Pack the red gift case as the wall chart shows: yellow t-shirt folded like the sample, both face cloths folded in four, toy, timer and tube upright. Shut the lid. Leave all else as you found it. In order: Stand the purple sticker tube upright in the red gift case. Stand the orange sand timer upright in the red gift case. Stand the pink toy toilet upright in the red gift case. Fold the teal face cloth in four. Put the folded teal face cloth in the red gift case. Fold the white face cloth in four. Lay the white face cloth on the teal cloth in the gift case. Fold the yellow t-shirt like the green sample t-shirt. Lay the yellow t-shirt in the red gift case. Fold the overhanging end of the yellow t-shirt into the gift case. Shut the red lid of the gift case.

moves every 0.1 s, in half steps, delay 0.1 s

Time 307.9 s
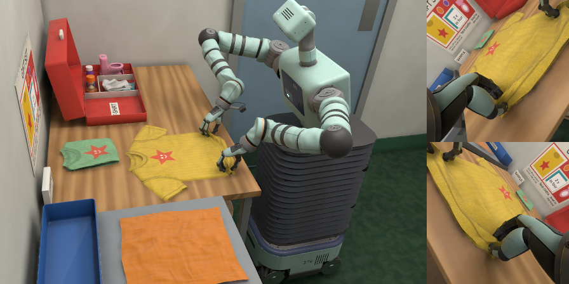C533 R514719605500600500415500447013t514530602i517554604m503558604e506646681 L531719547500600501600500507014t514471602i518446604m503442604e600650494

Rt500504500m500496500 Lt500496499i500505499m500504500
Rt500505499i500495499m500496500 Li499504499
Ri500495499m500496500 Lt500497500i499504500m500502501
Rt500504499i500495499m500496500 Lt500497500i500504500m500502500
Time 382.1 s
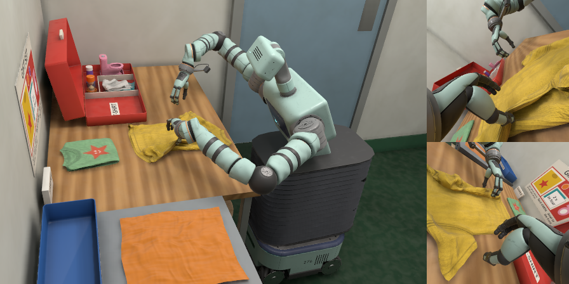C533 R480699637500600500447500415042t512512604i518566605m503567605e518663725 L478708582478590538545544422054t513494605i517428606m503427605e554696506

L487492516
L485494516
L482492516
L480494514
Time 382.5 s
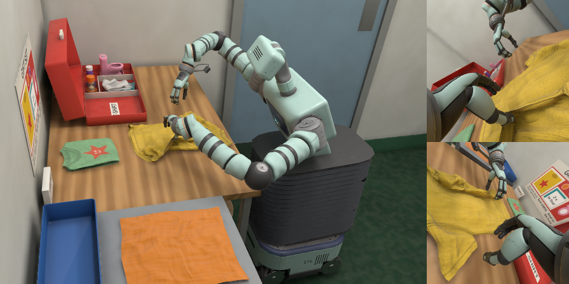C533 R479699637500600500447500415042t512512604i518566605m503567605e518663725 L474707586478590538545544422054t513494605i517428606m503427605e551695510

L480496511
L480498511
L479500510
L477502506
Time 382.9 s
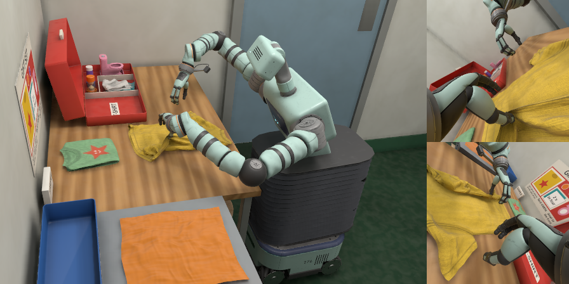C533 R480699637500600500447500415042t512512604i518566605m503567605e518663725 L469707588478590538545544422054t513494605i517428606m503427605e546695514

L477502506
L476502507
L476502507
L477502509
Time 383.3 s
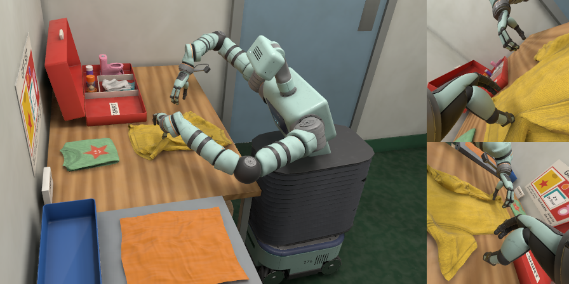C533 R480699637500600500447500415042t512512604i518566605m503567605e518663725 L463709590478590538545544422054t513494605i517428606m503427605e543696519

L476502510
L475502511
L475504514
L476504516
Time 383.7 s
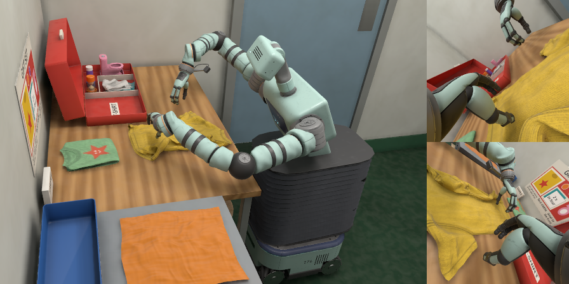C533 R480699637500600500447500415042t512512604i518566605m503567605e518663725 L456710593478590538545544422054t513494605i517428606m503427605e538697525

L479502513
L483498511
L490488510
L496476507
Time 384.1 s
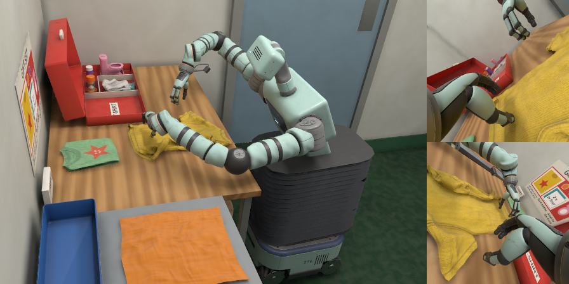C533 R479699637500600500447500415042t512512604i518566605m503567605e518663725 L452710595478590538545544422054t513494605i517428606m503427605e535696531

L500462506
L504452504
L511456500
L520468491
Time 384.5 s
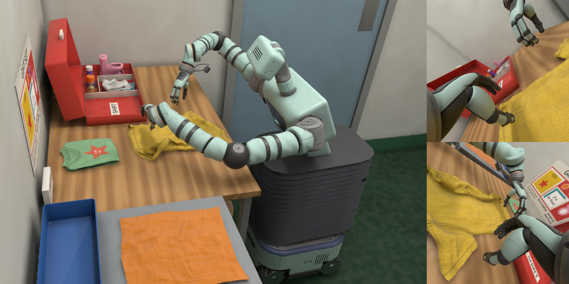C533 R480699637500600500447500415042t512512604i518566605m503567605e518663725 L452702596478590538545544422054t513494605i517428606m503427605e535691531

L534474480e515490467
L549478470
L565482460
L578482450
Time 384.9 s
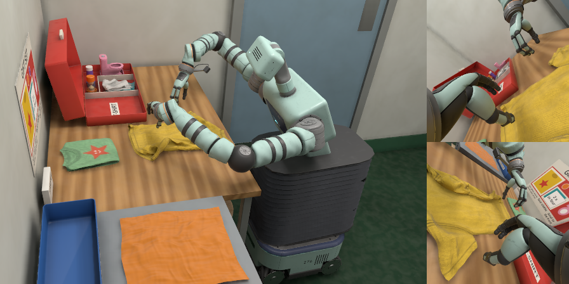C533 R479699637500600500447500415042t512512604i518566605m503567605e518663725 L462698590477590537545544422054t513494605i517428606m503427605e541690520

L587486443
L590490443
L570494454
L547498470
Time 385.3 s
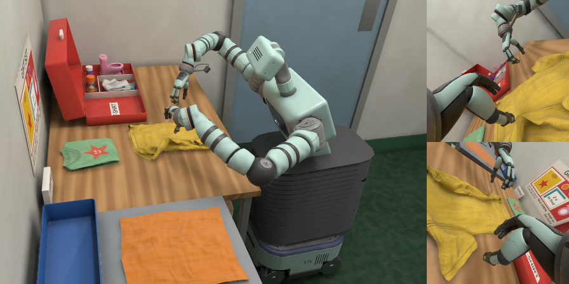C533 R480699637500600500447500415042t512512604i518566605m503567605e518663725 L478696580477590537545544423054t513494605i517428606m503427605e553690507

L524498484
hold
hold
hold
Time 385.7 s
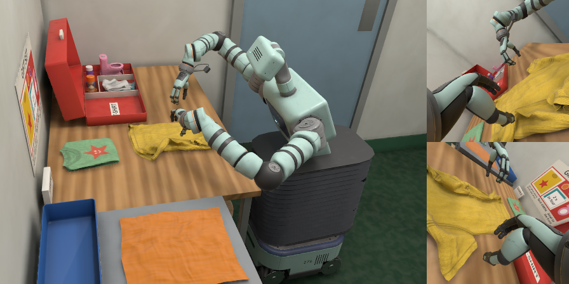C533 R480699637500600500447500415042t512512604i518566605m503567605e518663725 L482696577478590538545544422054t513494605i517428606m503427605e558690503

L500498497499496499500t500497500i500501500m500501500
L494500492496492496500t500493500i500504500m500503500e499486501
L487502485493484493500t500499500i501500500m500501500
L483504480489478489500t500496500i500503500m500502500
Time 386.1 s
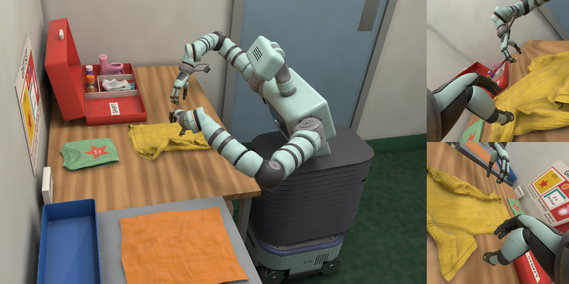C533 R480699637500600500447500415042t512512604i518566605m503567605e518663725 L480697575478592533552540424048t513490605i518430606m503429605e559687503

L480506477487476487500t500499500m500502500
L480508477487474487500t500497500m500501500
L479508479487474487500t500493499i500505499m500503499
L480508480487474487500t500497500i500504500m500505500
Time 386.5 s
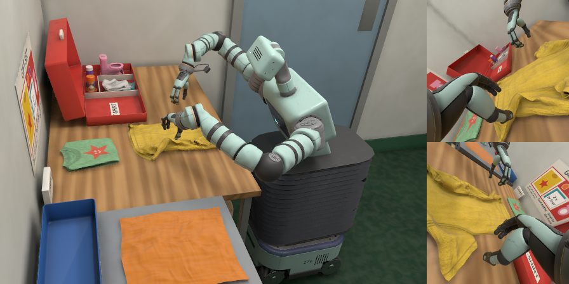C533 R480699637500600500447500415042t512512604i518566605m503567605e518663725 L475699569483596521569527433043t513487605i517432605m503431605e557681504

L483510483486474486500t500498500i500504500m500505500
L482512485484474487500t500498500i500504500m500505500
L482512485486474489500t500499500i500501500m501500500
L483512486487476487500t500494500i500503500m500501500
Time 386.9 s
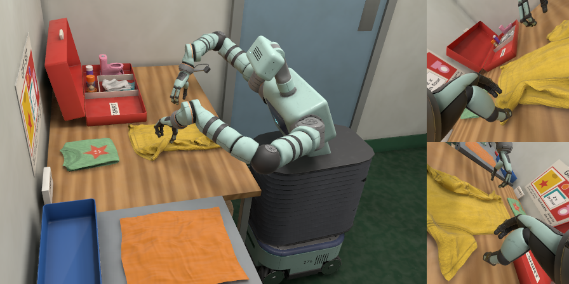C533 R480699637500600500447500415042t512512604i518566605m503567605e518663725 L471703565490599508583512446035t513484604i517437605m504436605e554676508

L483514489490480490500t500501500i501500500m500501500
L483514489493484493500t500496500i500503500m500502500
L483516489497486494500t500499500m500502500
L484518490497488494500t500499500i500501500m499500500
